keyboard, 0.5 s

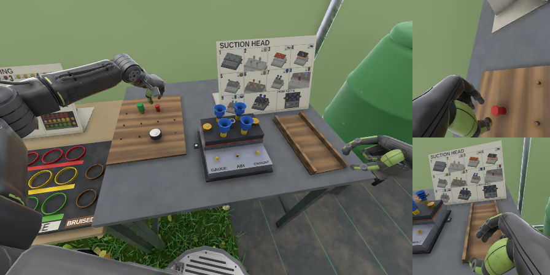R 420 408 275, -71 70 9, 10 -2 99, 37, tips 15 21 124, 23 73 125, 7 73 125, -10 40 66, -21 39 59. L -218 437 598, -26 95 18, -58 -1 -81, 15, tips 15 -26 124, 15 -68 125, 6 -43 74, -10 -40 66, -22 -39 60. Base. Head 10 49. Camera 512, 0 75 66, 100 0 0

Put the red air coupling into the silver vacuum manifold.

L> d1 f15 s1 x1
